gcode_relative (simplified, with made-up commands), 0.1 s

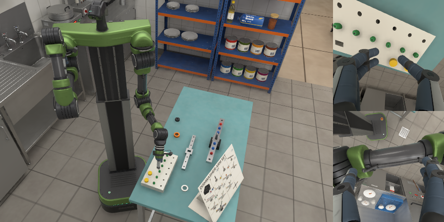R 253 -202 1659, 0 0 -100, 100 0 0, 126, tips 0 -75 146, 12 74 147, -12 74 147. L 430 273 977, -1 1 -100, 97 -26 -1, 38, tips 0 28 145, 12 -27 147, -12 -27 147. Base. Camera 1488 93 2451, -72 15 -68, 17 98 3

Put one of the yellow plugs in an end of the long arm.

T2 G91 G1 X10.9 Y-18.8 Z-7.3 A0.3 B0.3 C-3.0 S37.7
